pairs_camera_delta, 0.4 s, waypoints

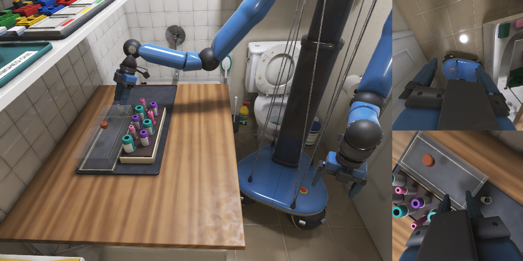R -331 -134 1017, -33 89 32, -68 -46 57, 38. L 427 177 728, 4 75 66, -89 -27 37, 94. Camera 683, -4 -75 -66

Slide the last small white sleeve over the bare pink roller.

R: position x=-33 y=-29 z=+47 rotation rx=+1.3 ry=+19.1 rz=+16.5 | L: rotation rx=+0.0 ry=+0.0 rz=+0.0
